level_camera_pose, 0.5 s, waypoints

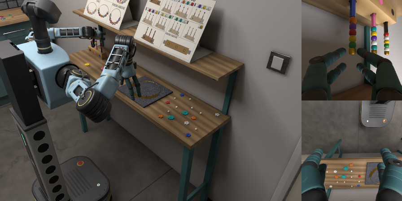R -103 635 968, 0 100 0, -66 0 75, 112, tips 19 -66 131, 19 66 131, -19 66 131, -19 -66 131. L -371 732 1838, 20 47 86, -97 0 23, 20, tips 18 18 131, 19 -19 131, -19 -20 131, -19 19 131. Base. Camera 1706, 0 58 81, 100 -1 0
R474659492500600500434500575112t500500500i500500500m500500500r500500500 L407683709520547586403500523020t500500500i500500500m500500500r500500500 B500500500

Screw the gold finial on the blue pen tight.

L407683709511547588401500512000t500493500i500506500m500507500r500492500
